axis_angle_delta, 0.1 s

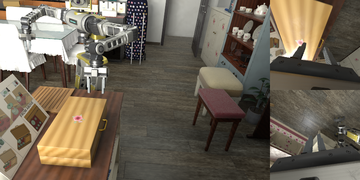R 352 -330 182, 10 0 -99, -99 0 -10, 16. L 342 631 219, 19 22 -96, -70 72 3, 60. Base. Camera 828 1392 726, -62 -62 -48, -73 68 6

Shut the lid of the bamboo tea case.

done
